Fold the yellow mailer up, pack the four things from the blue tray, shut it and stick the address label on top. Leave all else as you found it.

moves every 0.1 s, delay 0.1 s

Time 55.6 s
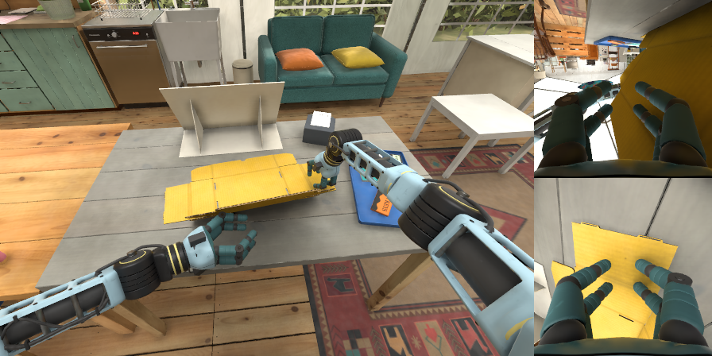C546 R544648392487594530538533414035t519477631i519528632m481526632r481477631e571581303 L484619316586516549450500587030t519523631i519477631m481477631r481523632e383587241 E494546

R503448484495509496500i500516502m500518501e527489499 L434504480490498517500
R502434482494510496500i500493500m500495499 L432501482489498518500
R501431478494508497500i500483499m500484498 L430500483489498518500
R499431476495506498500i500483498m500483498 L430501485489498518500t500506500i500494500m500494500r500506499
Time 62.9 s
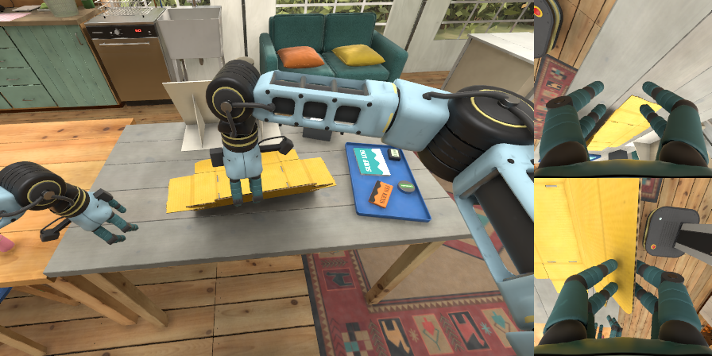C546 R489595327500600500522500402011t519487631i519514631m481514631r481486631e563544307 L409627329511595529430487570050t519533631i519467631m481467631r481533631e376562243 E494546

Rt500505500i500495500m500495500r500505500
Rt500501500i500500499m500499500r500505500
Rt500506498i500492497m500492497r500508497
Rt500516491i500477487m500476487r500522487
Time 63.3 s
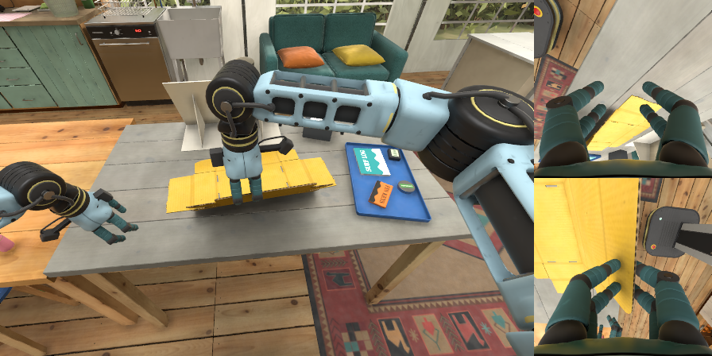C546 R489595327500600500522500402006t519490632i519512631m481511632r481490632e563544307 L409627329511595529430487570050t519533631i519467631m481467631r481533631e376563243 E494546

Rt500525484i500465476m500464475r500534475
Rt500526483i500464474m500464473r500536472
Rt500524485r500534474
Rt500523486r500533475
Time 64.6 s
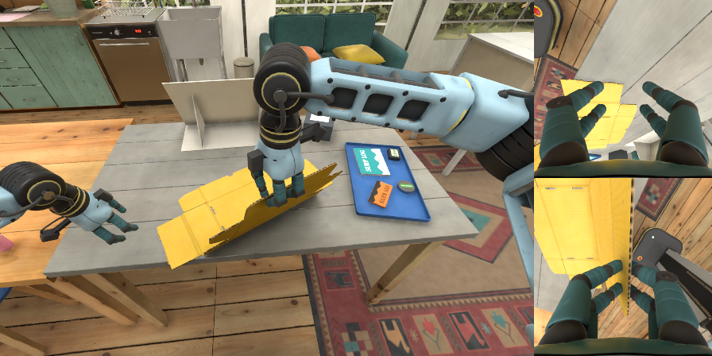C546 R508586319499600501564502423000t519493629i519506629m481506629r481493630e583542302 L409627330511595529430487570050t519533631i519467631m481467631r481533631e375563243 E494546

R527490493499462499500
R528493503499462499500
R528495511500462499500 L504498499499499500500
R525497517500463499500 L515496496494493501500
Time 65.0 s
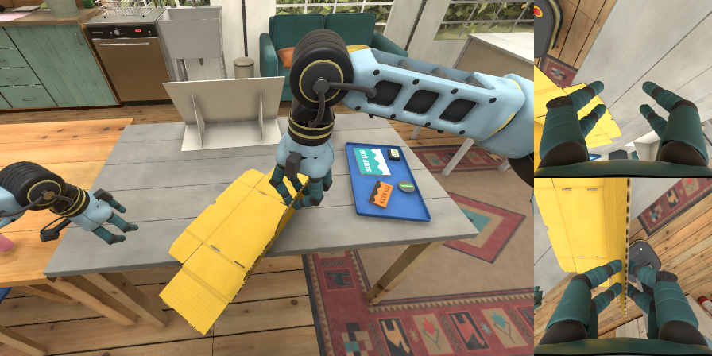C546 R517583317499600500590501457000t519493630i519506629m481505629r481493630e591544299 L409627330511595529430487570050t519533631i519467631m481467631r481533631e376563243 E494546

R522498520500463500500m500468476r500535473 L528492493489486503500
R517499523500463500500 L539490491484480504500
R513499526500462500500 L543490491482478504500
R508499531500462500500e493500504 L544492493482477504500
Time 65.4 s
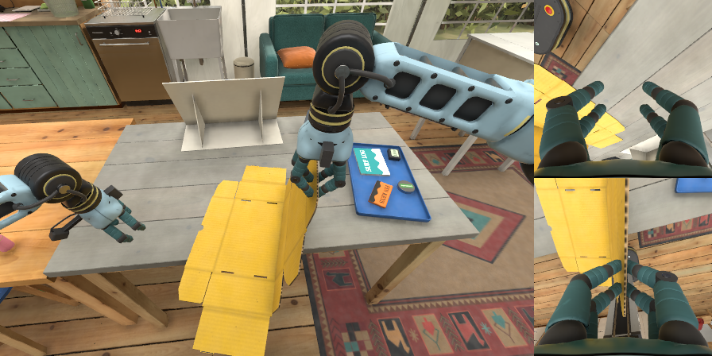C546 R523582325499600500600501499000t519493630i519506629m481505629r481493630e593546298 L418625327505598518420493560050t519533631i519467631m481467631r481533631e379564252 E494546

R502498535500462500500 L544496496483478503500
R497498539501463500500 L544501499488480502500
R492498540501463500500i500469477 L544506502493482501500
R488499540501463500500 L542511506498484500500
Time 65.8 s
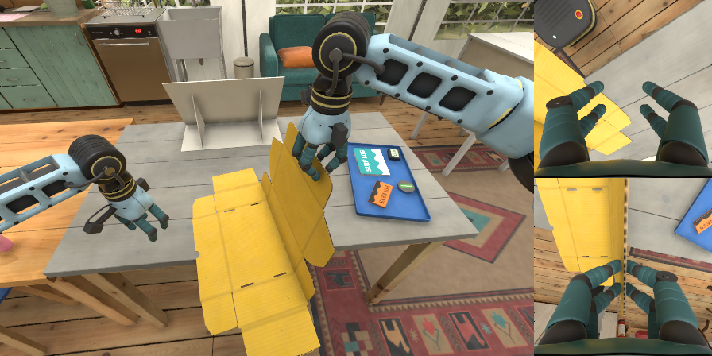C546 R524582337500600499591501541000t519493630i519506629m481505629r481493630e588546301 L432624326500600501408500539050t519533631i519467631m481467631r481533631e387566265 E494546

R484499538501462500500 L541515508500485500500
R480499535501462500500 L540517510500485499500
R476498532502462500500 L540517511500485500500
R473498529502462500500 L539517511500486500500
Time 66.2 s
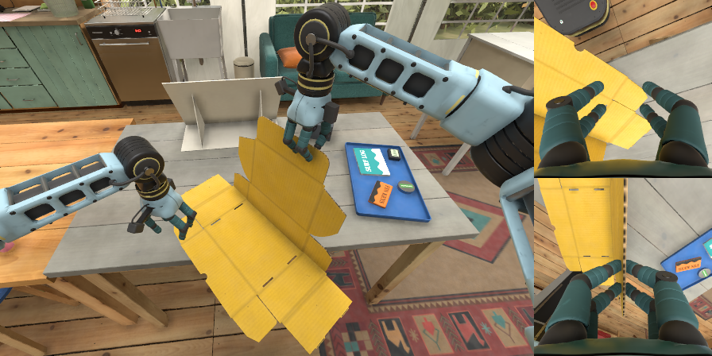C546 R518582349500600498566501576000t519493630i519506629m481505629r481493630e576545305 L445629329500600499402500521050t519533631i519467631m481467631r481533631e395570274 E494546

R470499527502463500500 L539517511501486500500
R467500523501463500500i500469478m500469477r500535472 L539518511501486500500e531508521
R465500519501463500500 L540518511501485499500
R464501515502462500500 L540517511501485499500
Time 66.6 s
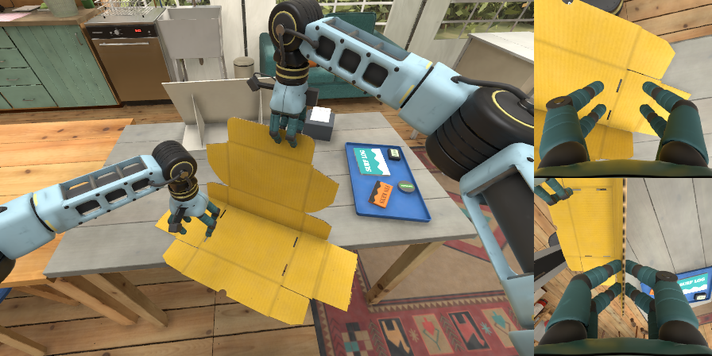C546 R508582358500600498528502596000t519493630i519506629m481505629r481493630e559544306 L458635333499600499400499505050t519533631i519467631m481467631r481533631e405573281 E494546

R465502512502464500500 L537516510501486500500
R475502507502474500500 L527511507501491500500
R486500503 L515505503501495500500
hold
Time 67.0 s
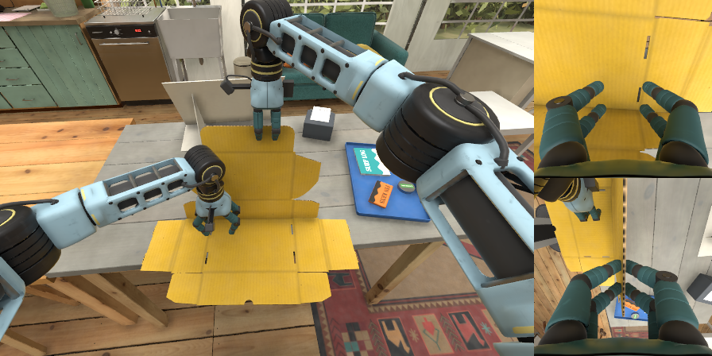C546 R498583363500600499492501600000t519493630i519506629m481505629r481493630e546543305 L469640337499600499400499490050t519533631i519467631m481467631r481533631e414576285 E494546

hold
hold
L500500500
hold
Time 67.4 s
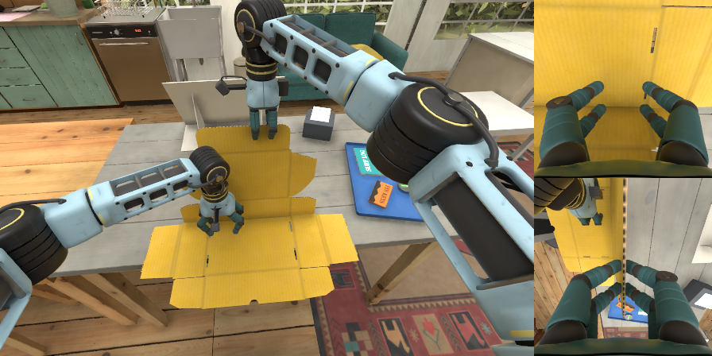C546 R497582363500600500490500599000t519493630i519506629m481505629r481493630e545543305 L470641337500600500401500490050t519533631i519467631m481467631r481533631e414576285 E494546

hold
L507516502
Rt500524485i500470479m500470478r500536471 L513532504500501500500
L512537504
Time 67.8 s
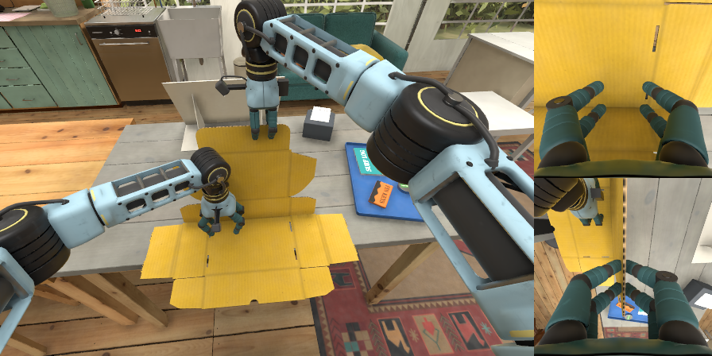C546 R497582363500600500490500599000t519493630i519506629m481505629r481493630e546543305 L472645338500600499401500490050t519533631i519467631m481467631r481533631e417578286 E494546

Rt500519489i500476486m500476485r500529480 L508530502
Rt500507497i500491496m500491496r500511495 L503518500
Rt500499500i500501500m500501500r500499500
Rt500497500i500503500m500503500r500497500 L499510498500501500500
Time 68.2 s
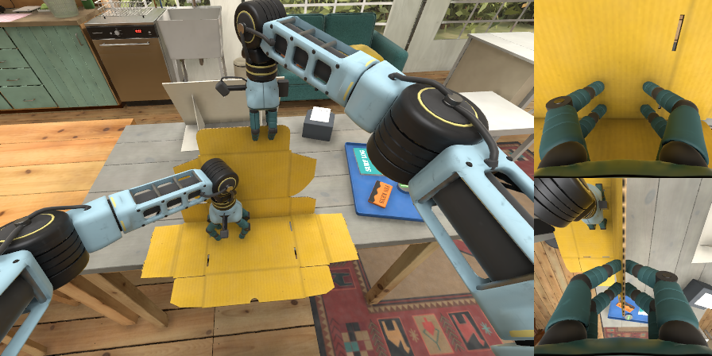C546 R497583363500600500490500599000t519491630i519507629m481506630r481491631e545543306 L473651340500600500400500490049t518533631i519468631m481468631r481534631e420580287 E494546

Rt500496500i500505500m500505500r500496500 Lm500498501
Rt500489500i500512501m500512501r500489500
Ri500512501r500490500 Li500499501
Ri500509501r500493500 Lm500498501
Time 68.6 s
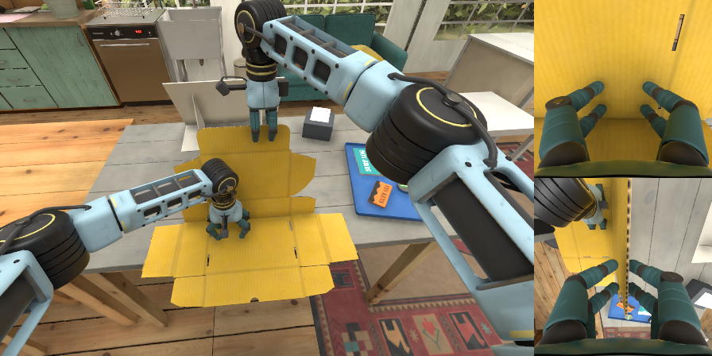C546 R497582364500600500490500599019t519482631i519517630m481516630r481482631e545543306 L473651340500600500400500490049t519533631i519468631m481468631r481534631e420580287 E494546

Ri500503501 Lm500497501
Rm500502500 Lr500499501
Lt500500501i500498501
Ri500501500
R500497500501501500500 Lt500500501m500497501
R500478497508507501500 Lm500497501
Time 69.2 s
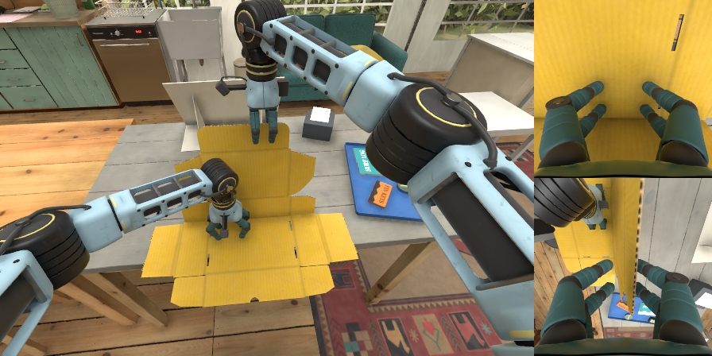C546 R497582364500600500490500599025t519479630i519521631m481520631r481480631e545543306 L473650340500600500400500490049t519533631i519467631m481468631r481533631e420580287 E494546

R502460491514515503500 Lr500499500
R508459481515526504500 Li500498501
R515472471510536506500 Lm500496501
R520489465505543507500
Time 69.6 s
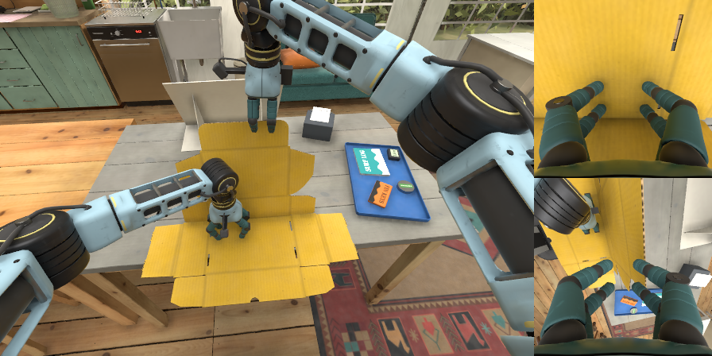C546 R499571359499599516515485598025t519479630i519521631m481521631r481480631e558538306 L473650340500600500400500490049t519532631i519467631m481467631r481533631e420580287 E494546

R522499463501546508500
R521508463499547509500
R518515464498548510500
R514523467499548511500 Lt500501500
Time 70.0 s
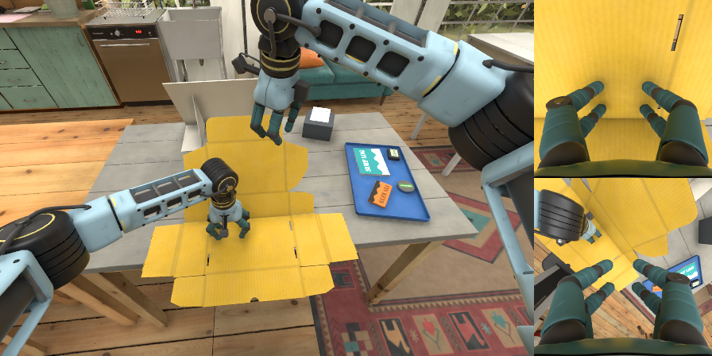C546 R506572347498598519564487576025t519479630i519521631m481521631r481480631e573540305 L473650340500600500400500490049t519533631i519467631m481467631r481533631e420580287 E494546

R510529471500547512500
R507535474501547512500 Li500498501
R505539476502547513500
R503541477502547513500e519516495 Lm500495501
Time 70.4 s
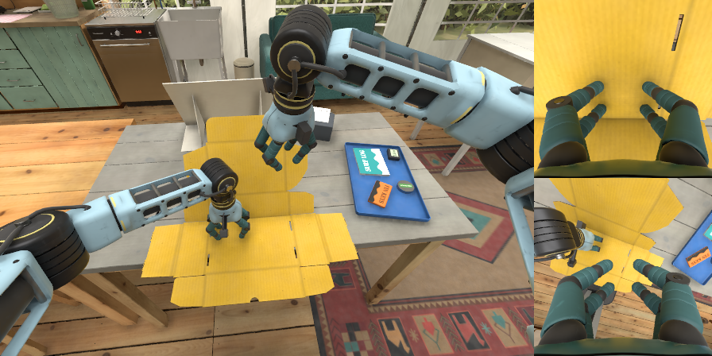C546 R509582338495597523595497532025t519479630i519521631m481521631r481480631e583545304 L473650340500600500400500490049t519533631i519467631m481468631r481533631e420580287 E494546

R502541477502547513500e517514495 Lt500501501
R502541476502547513500e513515496
R501541476503546513500
R500540476503546513500
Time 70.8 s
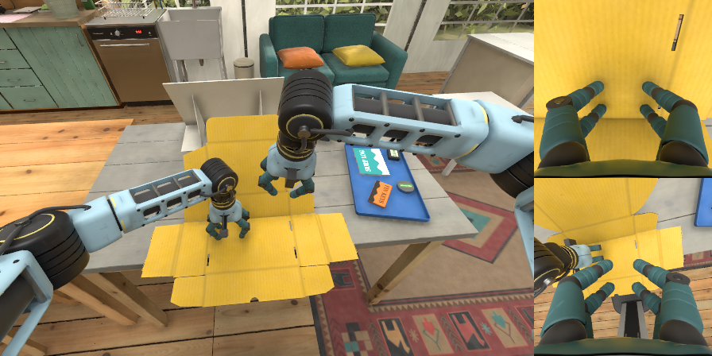C546 R509596330494595529597512479025t519479630i519521631m481521631r481480631e588550302 L473650340500600500400500490049t519533631i519467631m481468631r481533631e420580287 E494546

R499540475503546513500
R496542469505542515500 Lm500494501
R493546462507538516500
R489548455509534517500 Lt500502500
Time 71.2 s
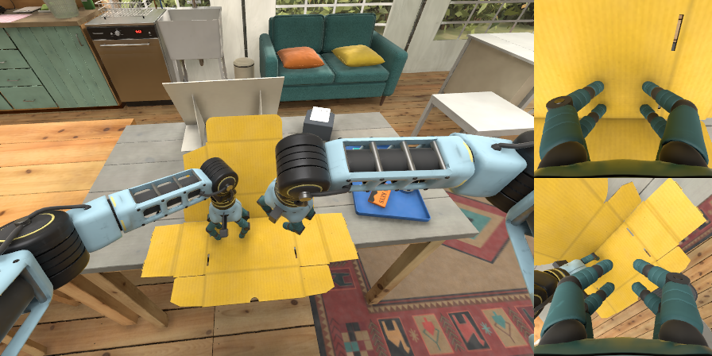C546 R509610320495593538572529437026t519479630i519521631m481521631r481480631e587558302 L473650340500600500400500490049t519533631i519467631m481468631r481533631e420580287 E494546

R487548452510531518500
R485547450510530518500
R485547449510530518500e462543503
R484546449510531518500e449537504 Lt500502501m500493501r500499501
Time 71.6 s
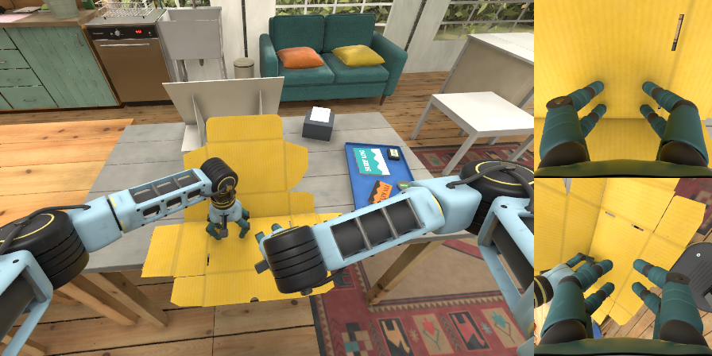C546 R504626305493586550538549422026t519479630i519521631m481521631r481480631e579572304 L473650340500600500400500490049t519533631i519467631m481468631r481533631e420580287 E494546

R485544452510529518500e442529502
R489531466508521513500e455518502
Li500497501
hold
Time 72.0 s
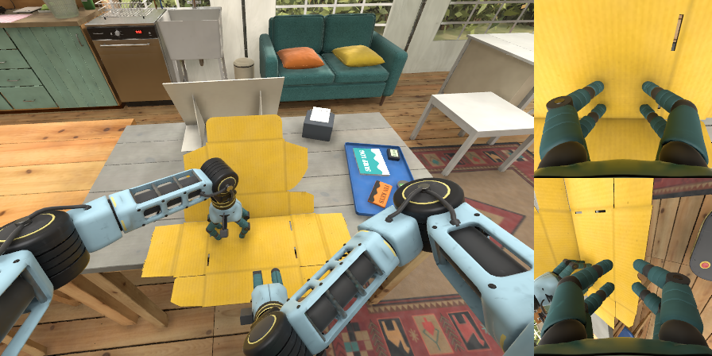C546 R501637292494580560508561421026t519479630i519521631m481521631r481480631e564580304 L473650340500600500400500490049t519532631i519467631m481467631r481533631e420580288 E494546

R500501499
hold
Lr500499500
R500512500e497497502
R501534501e487494503
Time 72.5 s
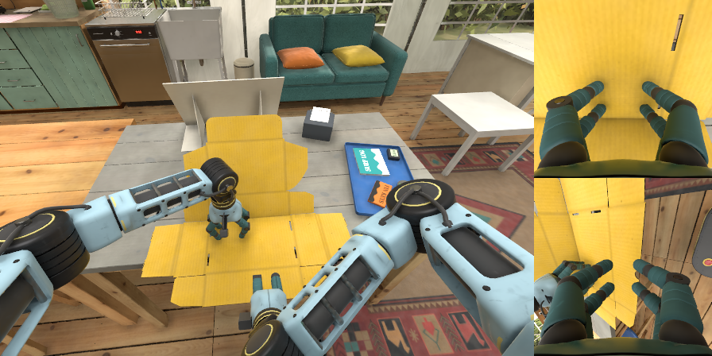C546 R500638292495580560507561421026t519479630i519521631m481521631r481480631e563580304 L473650340500600500400500490049t519533631i519467631m481467631r481533631e420580288 E494546

R501547506e484494503 Lt500503500
R500546514e490498501 L500511498
R499530522498500500500e501495502
R499510528495500500500e512487504
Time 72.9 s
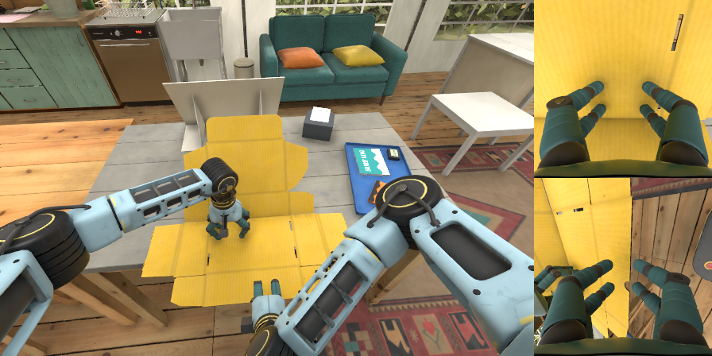C546 R500651294495579561508561421026t519479630i519521631m481521631r481480631e559579305 L473650340500600500400500490049t519533631i519467631m481467631r481533631e420580288 E494546

R499491529489500499500
R499475524480500498500
R499467522472500498500i500499500m500499500 Lr500499500
R498465525468500498500i500497500e534474501
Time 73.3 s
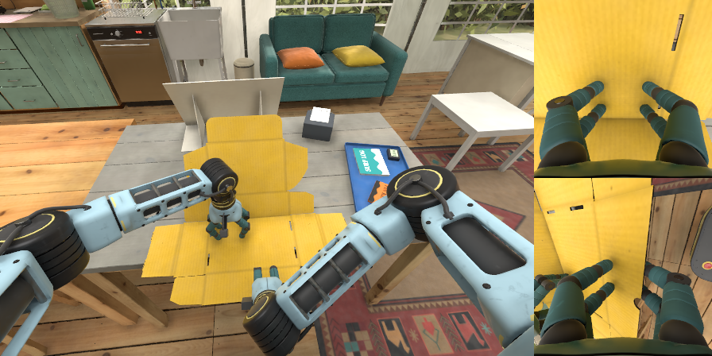C546 R500649302497587549509549413029t519479630i519524631m481524631r481480631e567570307 L473651340500600500400500490049t519533631i519467631m481467631r481533631e420580288 E494546

R496468533469500499500t500500501i500495500m500496500e526478500
R495474542474500499500i500494499m500495499
R495483548479500500500i500494499m500494499 Lt500503501m500493500
R495495551482500500500i500493499m500493499
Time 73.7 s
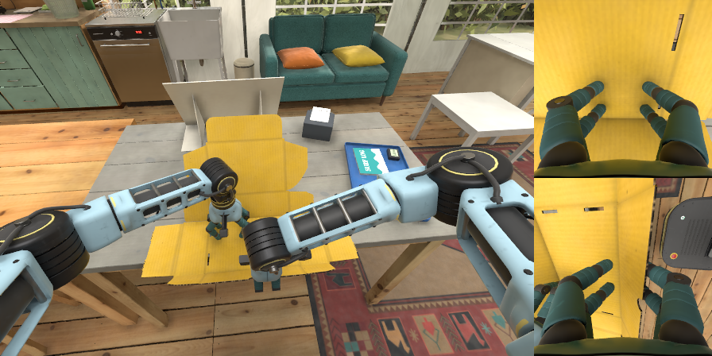C546 R499640312499598517509517402029t519479631i519524632m481524632r481480631e572564307 L473650340500600500400500490049t519533631i519467631m481467631r481533631e420580288 E494546

R495505548485500500500i500492499m500492499
R496512540490500500500i500492498
R497513528495500500500i500492498m500492498 Li500496501m500498501
Ri500492498m500492498 Lm500499501
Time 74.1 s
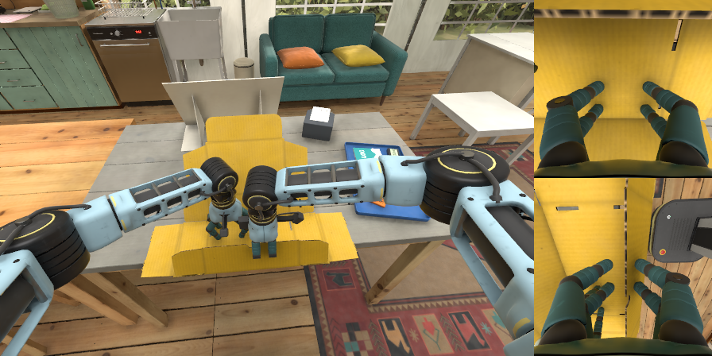C546 R497641326500600501509501400027t519479631i519522632m481523632r481480631e568566307 L473650340500600500400500490049t519533631i519468631m481463631r481534631e420580288 E494546

Ri500493498m500492498 Lm500500501
Ri500492498 Lm500501500
Rm500490497
Ri500491497 Li500495501m500502500
